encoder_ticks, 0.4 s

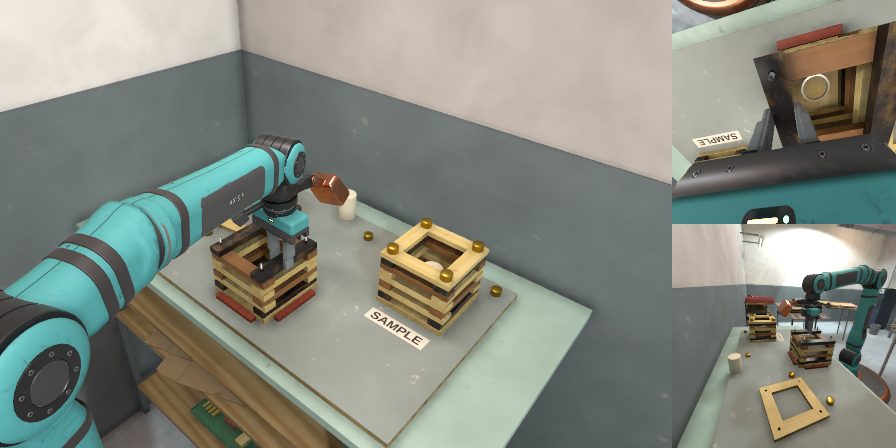R joints -25 -6 107 0 80 19, 540 224 136, 0 0 -100, -10 100 0, 28. Base. Camera 43 -439 789, 58 59 -57, 73 -69 2
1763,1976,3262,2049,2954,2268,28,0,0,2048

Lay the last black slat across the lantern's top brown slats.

1763,1975,3264,2049,2952,2269,41,0,0,2048
